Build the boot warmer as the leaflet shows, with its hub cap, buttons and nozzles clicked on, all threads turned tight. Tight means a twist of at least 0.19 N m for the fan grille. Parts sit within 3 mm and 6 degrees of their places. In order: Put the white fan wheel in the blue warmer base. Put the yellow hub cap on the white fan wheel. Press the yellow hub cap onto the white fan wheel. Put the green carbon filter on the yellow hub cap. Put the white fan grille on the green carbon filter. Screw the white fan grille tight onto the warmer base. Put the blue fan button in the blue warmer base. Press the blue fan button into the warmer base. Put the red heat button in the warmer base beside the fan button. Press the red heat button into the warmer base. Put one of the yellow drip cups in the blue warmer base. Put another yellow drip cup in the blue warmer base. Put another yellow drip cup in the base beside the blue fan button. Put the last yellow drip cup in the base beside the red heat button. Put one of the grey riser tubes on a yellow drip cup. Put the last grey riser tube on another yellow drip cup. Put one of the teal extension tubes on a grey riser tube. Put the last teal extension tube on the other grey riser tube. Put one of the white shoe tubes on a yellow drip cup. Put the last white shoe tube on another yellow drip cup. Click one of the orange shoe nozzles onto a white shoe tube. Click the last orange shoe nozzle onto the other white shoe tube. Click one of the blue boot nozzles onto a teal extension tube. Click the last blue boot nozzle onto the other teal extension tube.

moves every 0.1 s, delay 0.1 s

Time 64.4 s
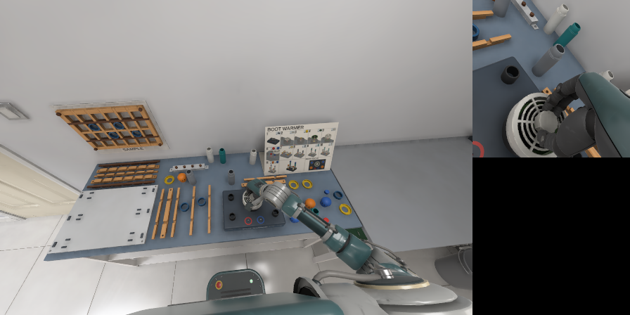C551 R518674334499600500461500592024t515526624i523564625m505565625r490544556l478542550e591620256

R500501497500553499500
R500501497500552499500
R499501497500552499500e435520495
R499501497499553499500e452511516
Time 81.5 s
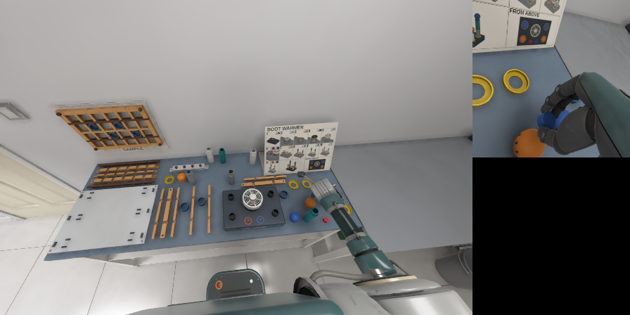C551 R596685342501600501574499567017t515530624i524561626m507562625r490542556l478541552e591620245

R449493478499495500500e492505484
R449493478500495500500e489507485
R449494478500495500500e488507485
R449494477500494500500e488508487
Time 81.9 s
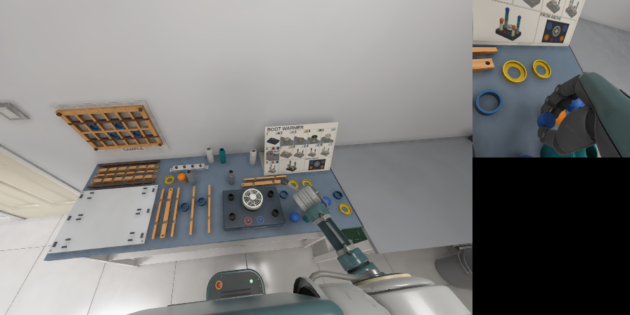C551 R575682334500600501569499572017t515530624i524561626m507562625r490542556l478541551e588623238

R449493478500495500500e486508489
R449493478500495500500
R450495479499495500500
R450497478499495500500
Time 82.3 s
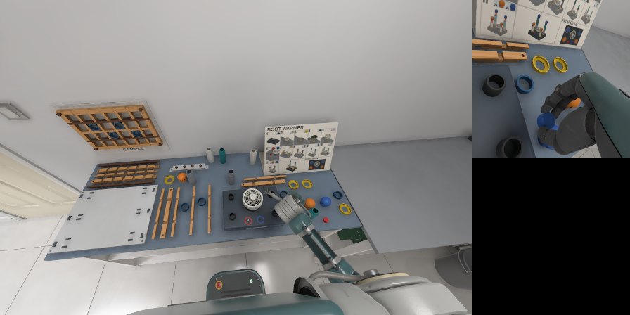C551 R555679325501600501564499577017t515530624i524561626m507562625r490542556l478541551e582627233

R450500479500495501500
R450502479500495501500e481508493
R457503481500495500500
R465502485500496500500
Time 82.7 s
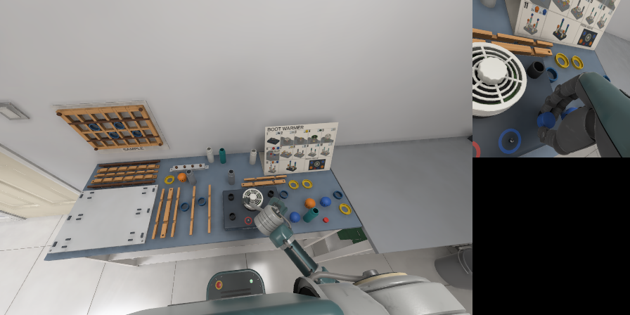C551 R535679316500600500558500581017t515530624i524561626m507562625r490542556l478541551e573631230

R480501491
R492500496
R499500499
hold
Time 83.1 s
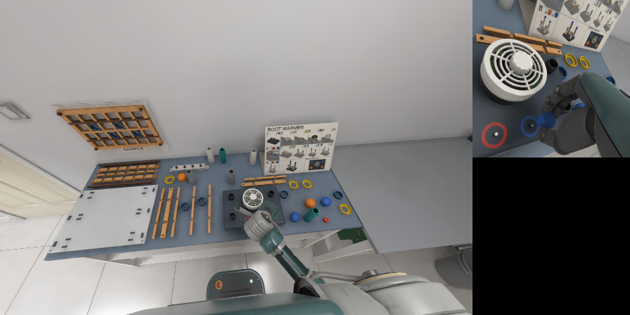C551 R528679313500600500556500583017t515530624i524561626m507562625r490542556l478541551e569632229

hold
R499500500
R499501500
R499501501
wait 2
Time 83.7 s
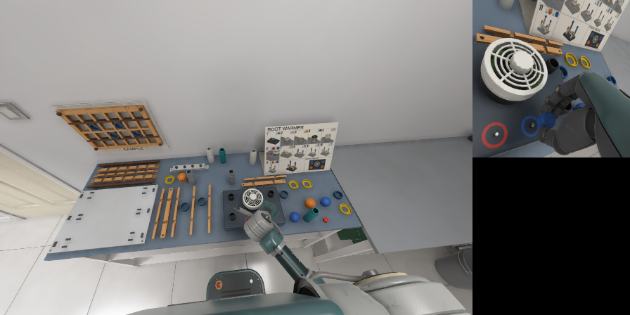C551 R528680313500600500556500583017t515530624i524561626m507562625r490542556l478541551e568632229

hold
R499512498
R500523498
R500524498
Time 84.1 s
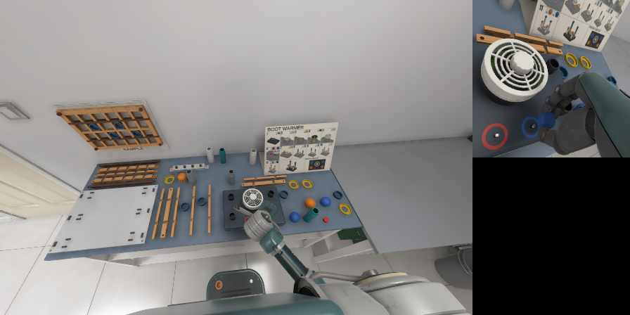C551 R528681314500600500556500583017t515530624i524561626m507562625r490542556l478541551e568632229

R499516499
R499510499
R499507500
R499506499
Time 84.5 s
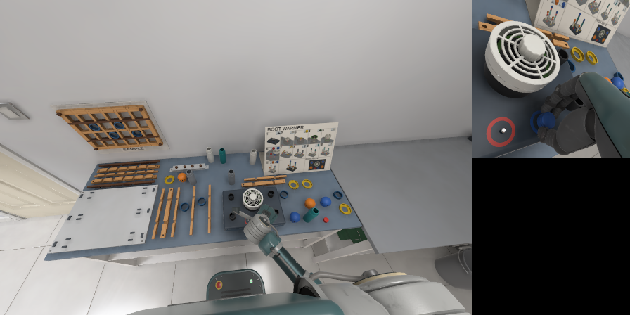C551 R528689313500600500556500583016t515530624i524561626m507562625r490542556l478541551e567633228

R499506499
R499503499
hold
hold
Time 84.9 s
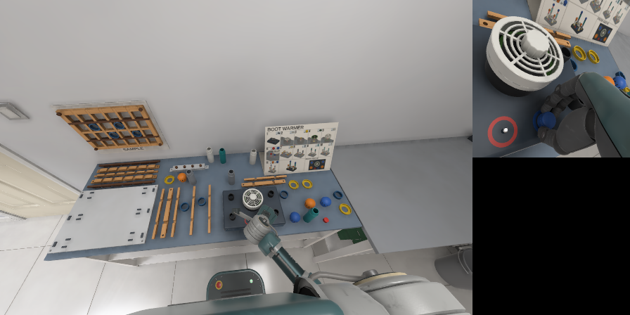C551 R528691313500600500556500583016t515530624i524561625m507562625r490542556l478541551e567633228

Rt501505499i499497499m500498499
R499499499t500499500i500499500m500499500e504499503
Ri500501500m500501500e504499503
Rt500498500i500501500m500501500
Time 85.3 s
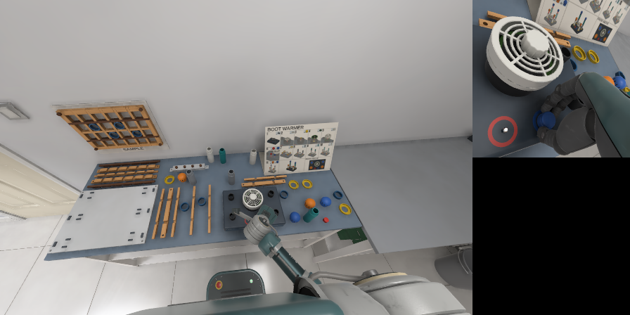C551 R528691313500600500556500583018t516530624i524562626m507563625r490542556l478541551e567633228

R499496499t500498500i500502500m500502500
R499493499t500497500i500503500m500503500
R499489500t500495500i500507500m500507500r500499504l500499502
R499488500m500505500l500498505
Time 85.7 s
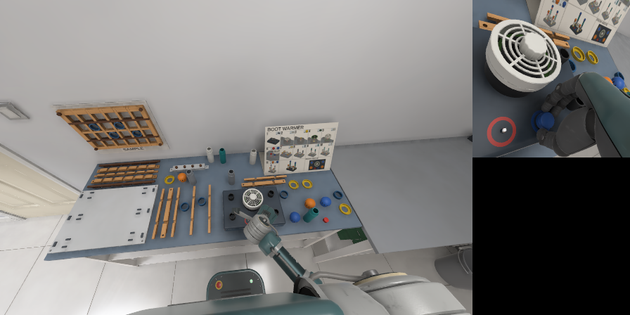C551 R528689313500600500556500583024t515526624i524566626m507566625r490542556l478541551e568632228

R500491500t500498500r500499507
hold
Rr500500504l501500502
hold
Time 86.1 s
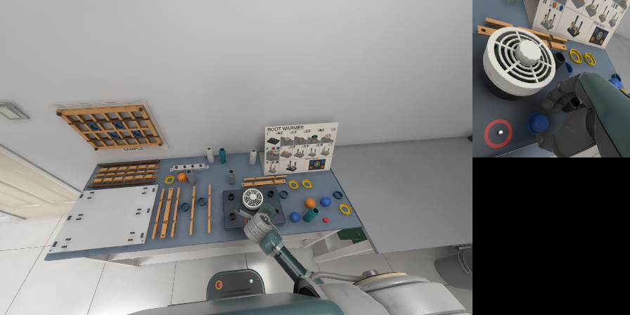C551 R528686313500600500556500583032t515523624i524571626m507570625r490540563l478539556e568632228

Rt500504500i499495500m500497500r500500502l501500503
Rt500505500i499493500m500495500
Rt500505500i500493500m500495500
Rt500504500i500493500m500495500
Rt500504500i500493500m500495500
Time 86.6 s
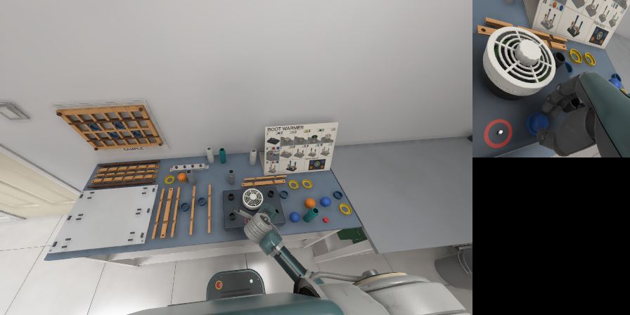C551 R528686313500600500556500583022t515528624i524564626m507566625r490540566l479539560e568632228

Rt500504500i500493499m500495500
Rt500504500i500493499m500494500
Rt500504500i500494500m500494500
Rt499505500i500495500m500494500
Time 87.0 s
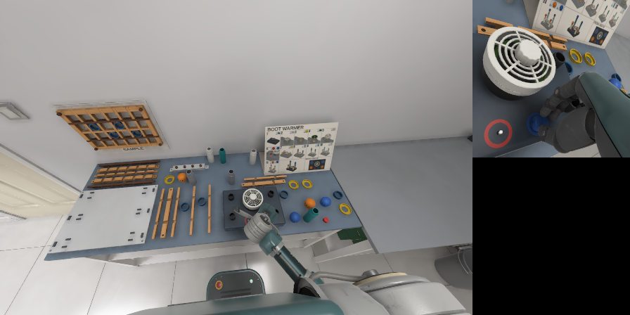C551 R528686313500600500556500583010t516533624i524556625m507559626r490540566l479539560e568632228

Rt499505500i500496500m500494500
Rt500505500m500495500
Rt500505500
hold
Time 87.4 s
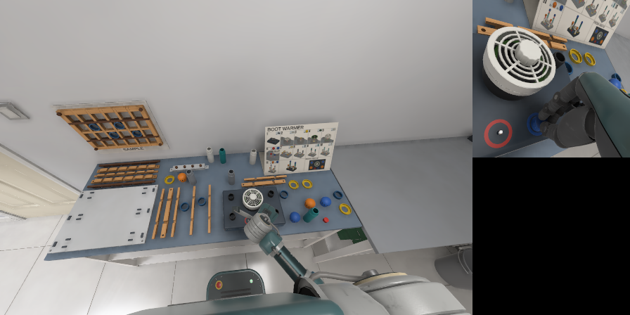C551 R528686313500600500556500583000t515538625i524551626m507552626r490540566l479539560e568632228

R499502500t500505498i499497499m499497498l500500499
R498505500t501508497i499496498m499496497r500500498l500501498
R498507500t501508497m499496498r500500497l501500497
R499508499t501504499i499499499m500498499r500500497l501501497
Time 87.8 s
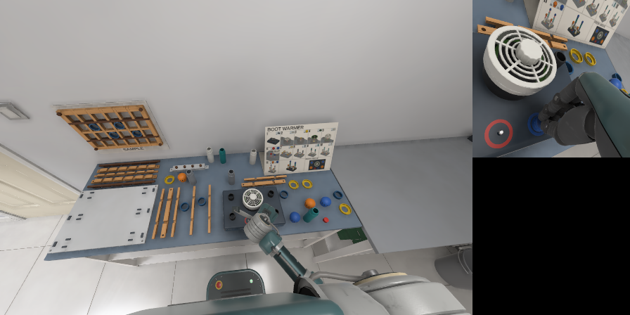C551 R528687314500600500556500583000t515541624i524549625m506550625r490540565l479539559e568632229

R500510498t501509497i499496498m500496498r500500497
R500513498t502515494i498493497m500493496r500500497l500500498
R500515498t502516494r500500497l500500498
R500516498m499493497r500500497l500500498
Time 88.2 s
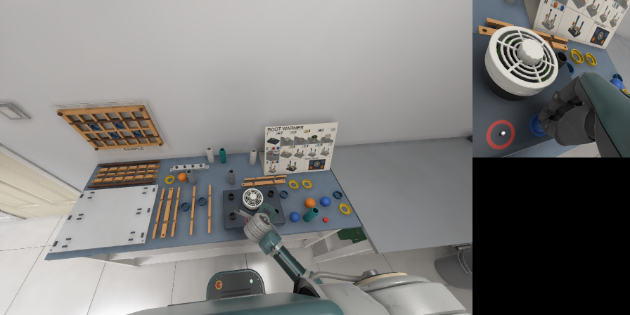C551 R528688315499600501556499583000t515543624i524549625m507549624r490540561l479540555e568633229

Rr500501497l500501498
Rl500501498
hold
Rr500501498l500501498
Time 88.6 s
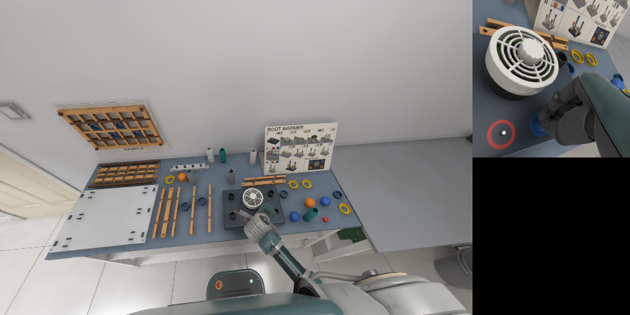C551 R528688315499600502556499583000t515543623i524549625m506549624r490541558l478541552e568633230

R501515498m499494497r500501499
R501506498t502507497i499500500m500500499r500500501l500500501
R504495498t501492500i501511501m500513501r500499506l501498505
R512485499499499499500t500481501i500519501m500517501r500499505l500499505
R521476500t500481502i501516501m500518501l500499503e522490499
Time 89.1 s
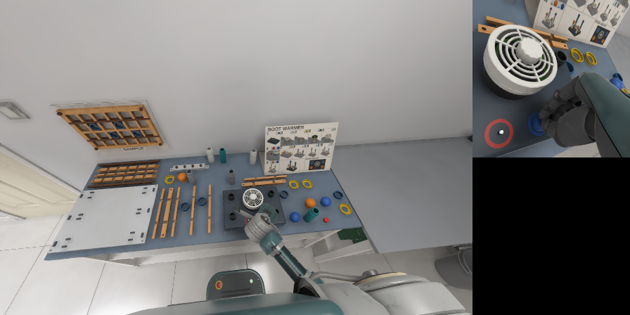C551 R529686313499600500556500583001t515540623i524555625m506556625r490541561l478540554e568632228

R530478500500498499500t500487501i500512500r500500502l500500502e530486499
R537483501500498500500r500500502e535482497
R546487501500497500500r500500502l500500502
R553487502500497500500r500500502
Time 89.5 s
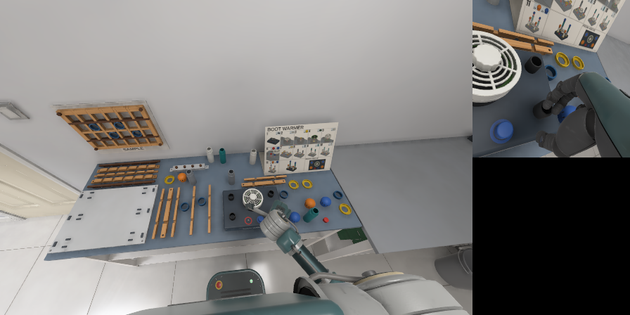C551 R543678314499600500553500584032t515523625i524570626m506570625r490541563l478540557e579627227

R556488501500497500500r500500502
R556488501500497500500l501500501e545461494
R555488501500496499500e543457496
R554488502500496499500e539456497
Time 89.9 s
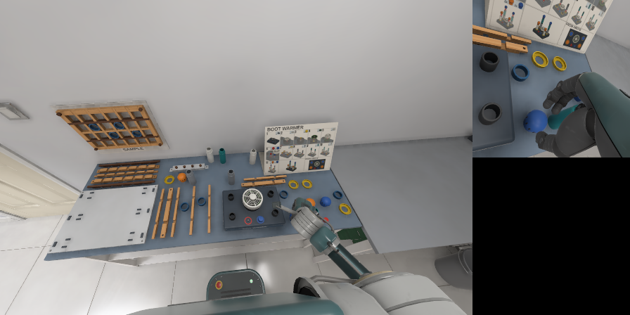C551 R563674315499600500550501587033t515523625i524571626m506571625r490541565l478540558e596614224

R552491502500497500500l500499501e532457496
R550496502500498500500e526461497
R547501502500498500500e521466499
R543505501500497499500e515474500
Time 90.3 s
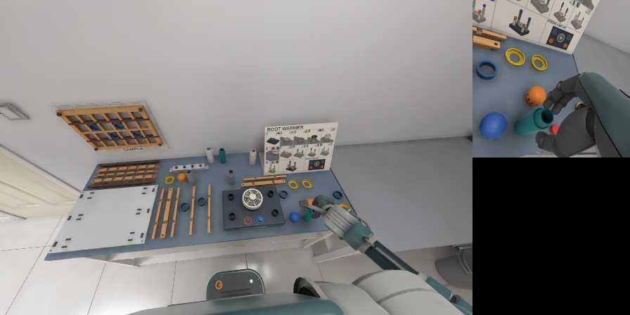C551 R584671316500600500546501589033t515523625i524571626m506571625r490541566l479539560e610597223

R536512501e508485501
R530521500500498499500e502496502
R527533500e498507504
R527541500501499500500
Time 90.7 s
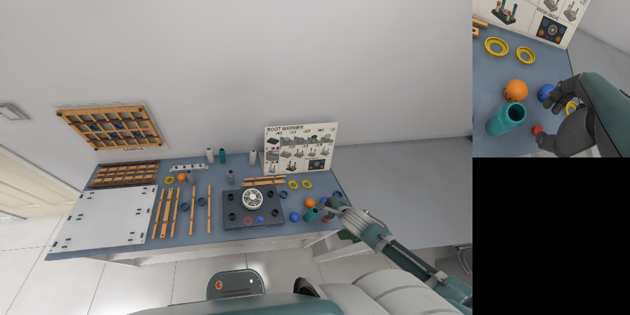C551 R602677316500600499542501591033t515523625i524571626m506571625r490541566l478539560e614590224

R525540501501499500500
R521533500
R512519500500499499500
hold
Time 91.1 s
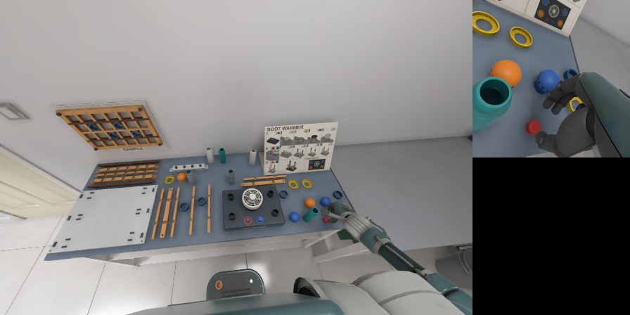C551 R611693317500600500541500591033t515523625i524571626m506571625r490541566l478539560e611596226

hold
R499499499
R499501499
R500510499
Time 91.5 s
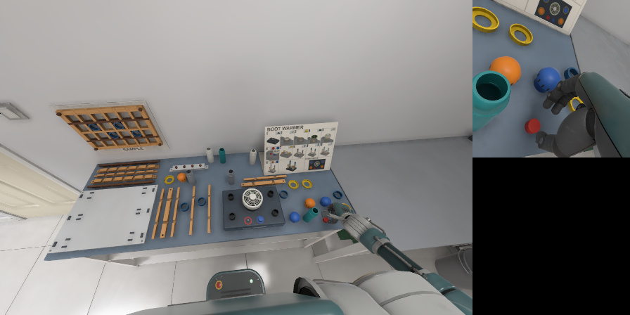C551 R612693317500600500540500591033t515523625i524571626m506571625r490541566l478539560e611597227

R500519499
R500523499
R499522499
R499517499
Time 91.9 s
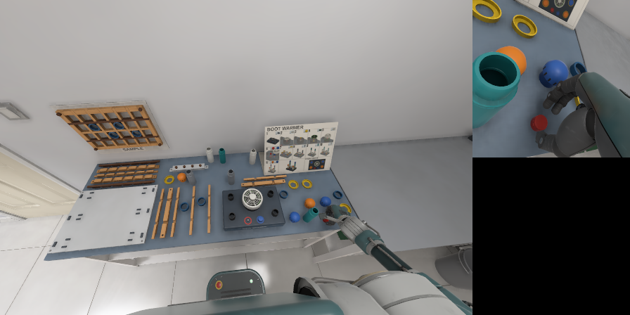C551 R612701316500600500540500592033t515523625i524571626m506571625r490541566l478539560e608602228

R499511500
R499505500500500500500
hold
R499500499
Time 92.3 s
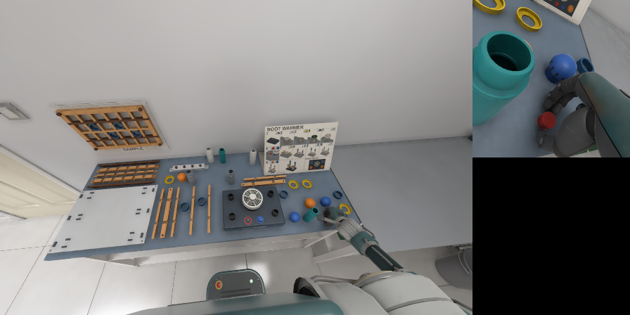C551 R612705317500600500540500591033t515523625i524571626m506571625r490541566l478539560e605606229

hold
Rt500504500i500497500m500497500
Rt500506500i500494500m500495500
Rm500495500
Rt500505500i499494500m500495500
Rt500505500i499494500m500495500
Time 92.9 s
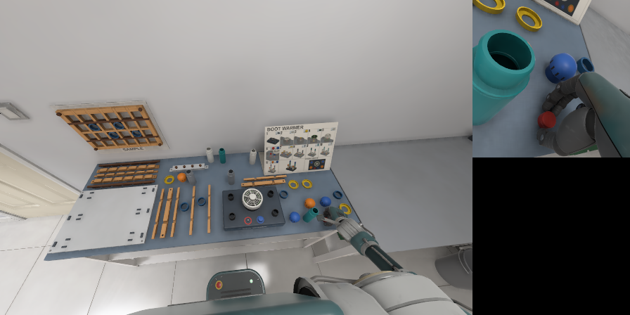C551 R612705316500600500540500591023t515528625i524566626m506566625r490541566l478539560e605606229

Rt500505500i500494500m500495500
Rt500502499i500498499m500499499
Rt500507498i499497499m500498499r500500499l501500499
R499498499t501511497i499496498m500496498r500500497l501500497
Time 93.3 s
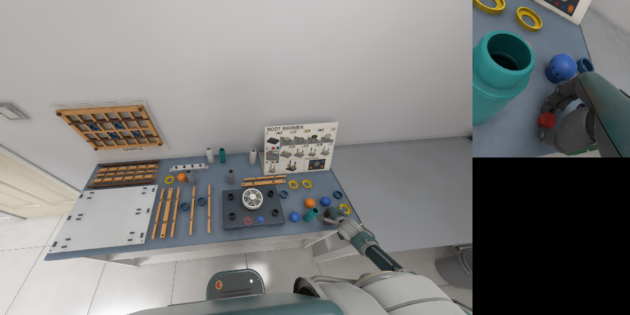C551 R612705316500600500540500591018t515529625i524562626m506563626r490541566l478539560e605606229

R498488499t501510497
R495476499i499495498m500495498r500500497l501500497
R488462497500499500500i499495499r500500497l501501497e517473492
R481453495500498500500
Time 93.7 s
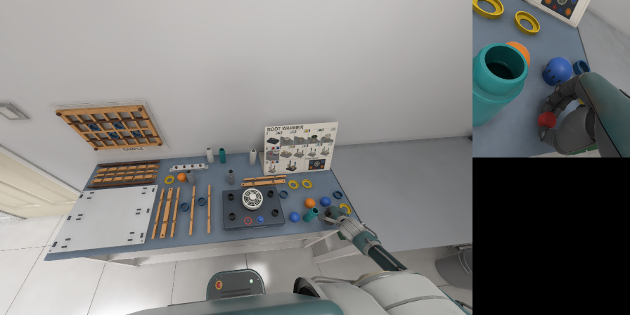C551 R611701316500600500540500591016t515531624i524562625m506563625r490541563l479539557e607603227

R477449495500498500500r500500497l500500498
R476451494500498500500l500500498
R472457494500497501500r500501497l500500498
R467466493500495501500
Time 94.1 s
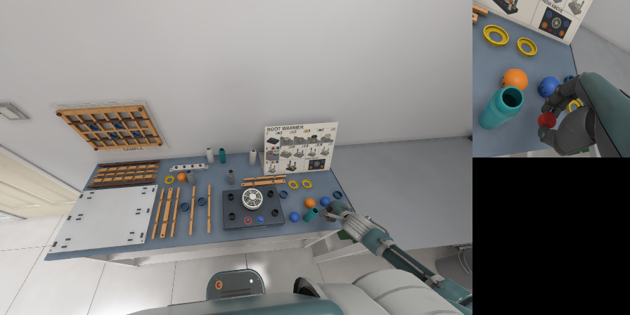C551 R605683315500600500539500592016t515531624i524562626m507563625r491540560l479539554e613590223

R461478492500492500500e504489498
R455489491500489500500r499501498l500501499e502496501
R449497491499484500500
R447502492499480500500
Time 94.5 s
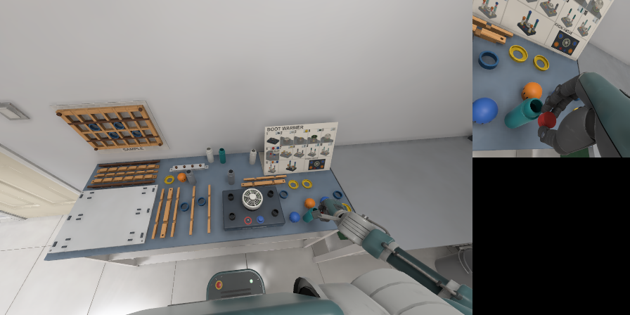C551 R589671311500600500528500596016t515531624i524562626m507563625r490542557l479540552e615585221

R448504494500476500500r500501499l500501499
R450505496500473501500
R455504497500470501500
R460504498500470500500
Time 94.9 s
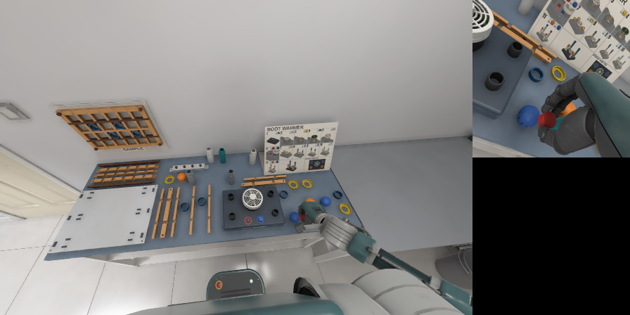C551 R568672309500600500496500600016t515531624i524562626m507563625r490543556l478541551e616587226

R465504499500470500500
R467504500500471501500
R470503501500471501500
R471503502500471501500
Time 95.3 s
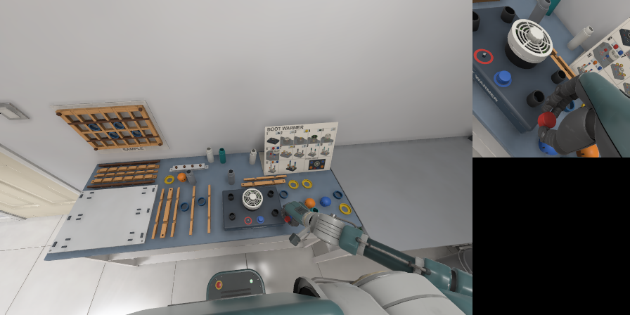C551 R552673308500600500455500589016t515531624i524562626m507563625r490543556l478541551e618586238

R473502502500470500500
R474502502500470500500
R475502502500471500500
R475502502500471501500
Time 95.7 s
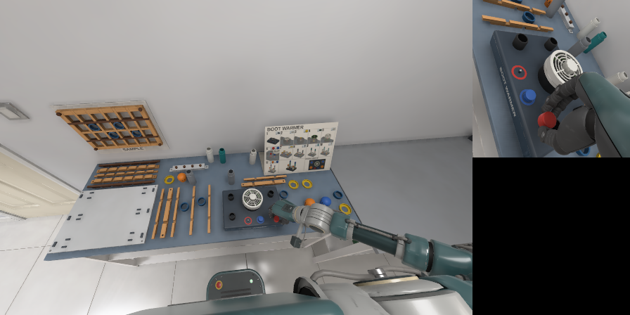C551 R541675308500600500422500563016t515531624i524562626m507563625r490543556l478541551e618585252

R475502502500470501500
R476502502500470500500
R475502501500470500500
R476501501500470500500
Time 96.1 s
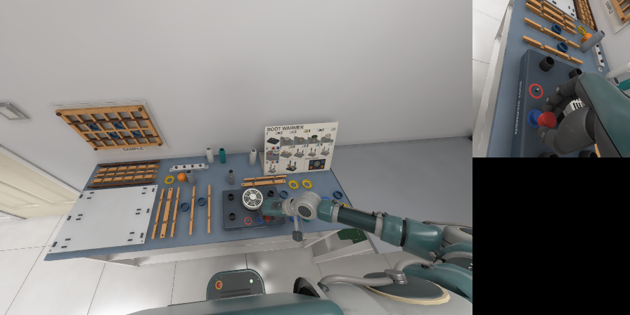C551 R533676309500600500405500531016t515531624i524562626m507563625r490543556l478541551e614588264

R477501501500470500500
R477502502500471500500
R477504502499471500500
R478504502500471500500
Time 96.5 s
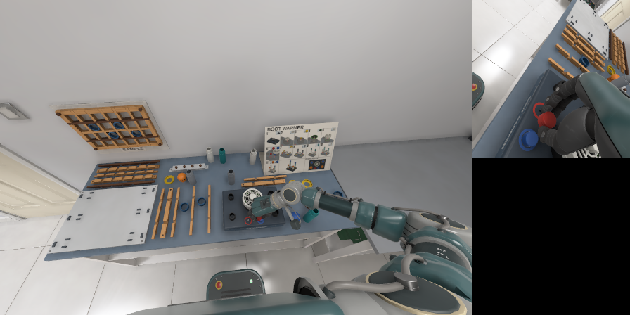C551 R522677310500600500401500484016t515531624i524562626m507563625r490543556l478541551e606595274

R478505502500470500500
R480507502500472500500
R486505501500482500500
hold
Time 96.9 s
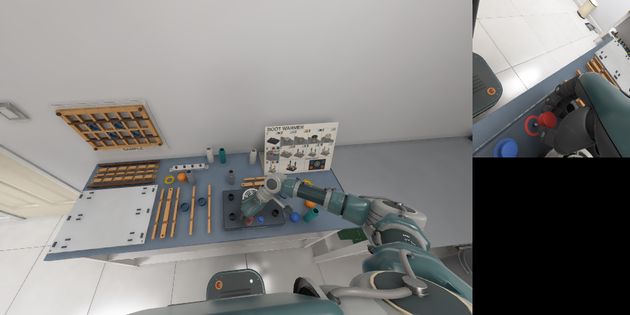C551 R514679311500600500416499445016t515531624i524562626m507563625r490543556l478541551e594602284

hold
hold
hold
hold
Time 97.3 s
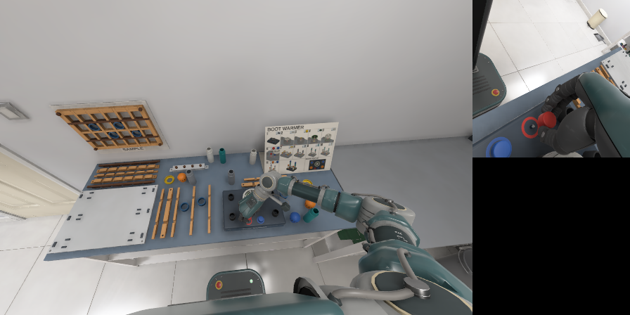C551 R513680311500600500420500440016t515531624i524562626m507563625r490543556l478541551e593603285

R499512500
R500523500
R500524499
R500516500
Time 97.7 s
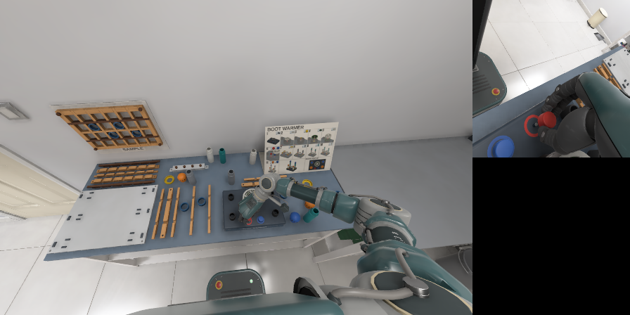C551 R513684311500600500420499441016t515531624i524562626m507563625r490543556l478541551e591605285

R500510499
R500508499
R499506499
R499505499
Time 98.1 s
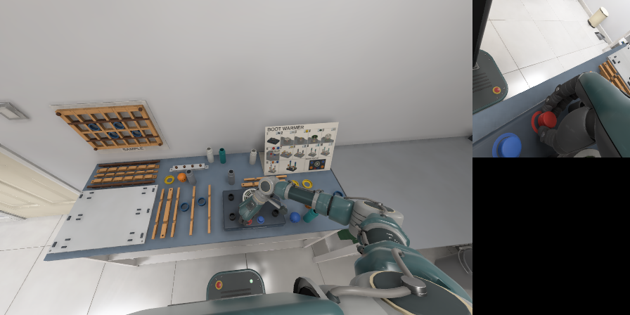C551 R513690312500600500419499441016t515531624i524562626m507563625r490543556l478541551e589607285

hold
hold
hold
hold
hold
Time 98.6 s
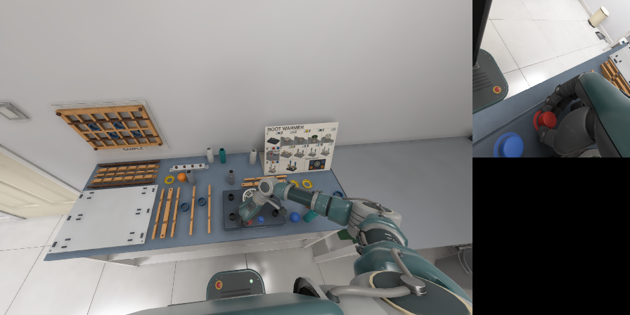C551 R513691312500600500419499441016t516531624i524562626m507563625r490543556l478541551e589608285

R500499499
hold
hold
hold
Rt500504499i500497499m500498499
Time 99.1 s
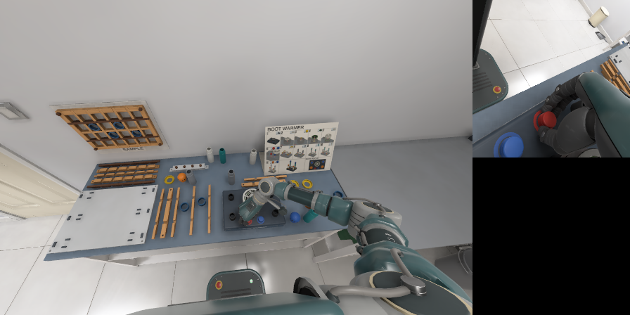C551 R513691311500600500419499441016t516531624i524562626m507563625r490543556l478541551e589608284

R500499499t500499500i500499500m500499500
Ri500501500m500501500
R499498499t500499500i500502500m500502500
R499496499t500498500i500502500m500502500
